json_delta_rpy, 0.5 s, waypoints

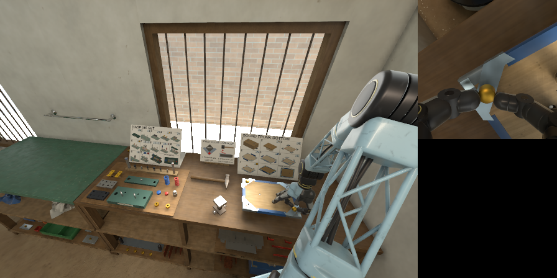R 430 -372 89, -3 -2 -100, 82 57 -4, 16, tips 0 -21 158, 30 99 175, 0 18 159, -30 103 173. Base. Head -12 33. Camera 27 185 871, 82 -18 -55, -21 -98 0

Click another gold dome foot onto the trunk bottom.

{"arm": {"position": {"x": 0.2, "y": 0.2, "z": -5.5}, "grip": 0.01, "thumb": {"thumb_x": 0.0, "thumb_y": 8.3, "thumb_z": -4.6}, "index": {"index_x": 0.0, "index_y": 0.8, "index_z": -0.6}, "middle": {"middle_x": 0.0, "middle_y": -12.2, "middle_z": -5.7}, "ring": {"ring_x": 0.0, "ring_y": 5.4, "ring_z": -3.6}}}
